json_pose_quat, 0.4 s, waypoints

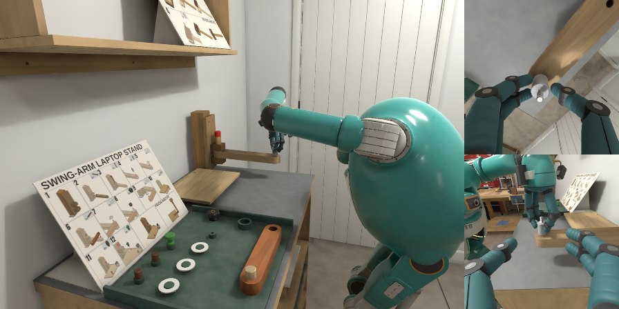R 488 -229 177, -12 98 -17, 99 12 0, 70, tips 0 -44 145, 12 42 147, -12 43 147. L 474 -107 145, 3 2 -100, 67 -74 0, 25, tips 0 22 145, 12 -20 146, -12 -20 146. Base. Camera 39 1124 510, 45 -85 -29, -89 -46 -3
{"right": {"position": [0.488, -0.229, 0.177], "rotation": [0.485, -0.506, -0.571, -0.427], "gripper": 0.070, "thumb": [0.000, -0.044, 0.145], "index": [0.012, 0.042, 0.147], "middle": [-0.012, 0.043, 0.147]}, "left": {"position": [0.474, -0.107, 0.145], "rotation": [0.005, -0.933, -0.358, -0.017], "gripper": 0.025, "thumb": [0.000, 0.022, 0.145], "index": [0.012, -0.020, 0.146], "middle": [-0.012, -0.020, 0.146]}, "base": [0.000, 0.000, 0.000]}

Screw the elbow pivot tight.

{"right": {"position": [0.488, -0.228, 0.177], "index": [0.012, 0.043, 0.147], "middle": [-0.012, 0.043, 0.146]}, "left": {"position": [0.475, -0.105, 0.145], "rotation": [-0.001, -0.667, -0.745, -0.012], "gripper": 0.030, "thumb": [0.000, 0.024, 0.145], "index": [0.012, -0.023, 0.146], "middle": [-0.012, -0.022, 0.146]}}
